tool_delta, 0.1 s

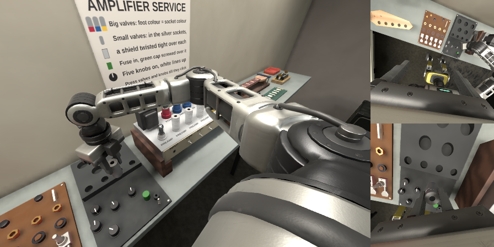R -227 381 274, 0 100 0, 35 0 94, 31. L -351 -81 22, 0 100 0, 67 0 74, 110. Base. Head -48 38. Camera 497, 0 61 79, 100 0 0

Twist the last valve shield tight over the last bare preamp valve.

R491516482500500482469 B500500500
